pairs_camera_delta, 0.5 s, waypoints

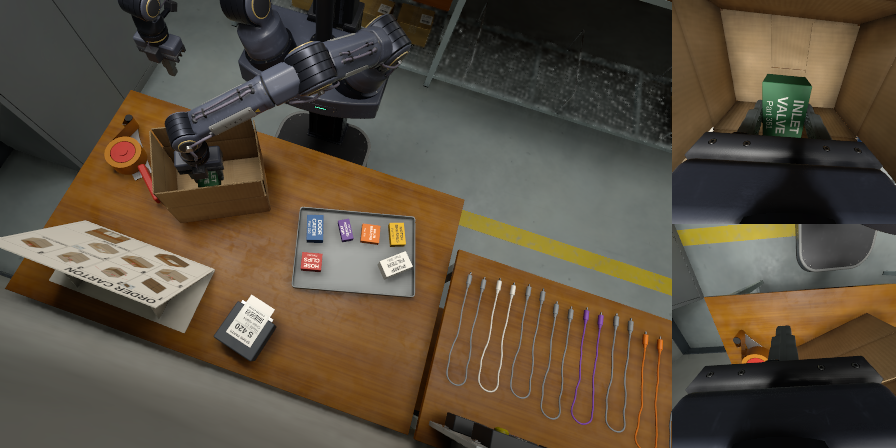R -462 -434 1089, -6 33 94, 95 30 -4, 0. L -351 -130 1066, -6 33 94, 98 -14 11, 54. Base. Camera 1937, 6 -33 -94

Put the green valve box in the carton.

R: position x=+0 y=+0 z=+0 | L: position x=-6 y=+32 z=+92 rotation rx=-0.1 ry=+0.0 rz=+0.1 grip=-2 | base forward=+0 left=+0 turn_left=+0.0
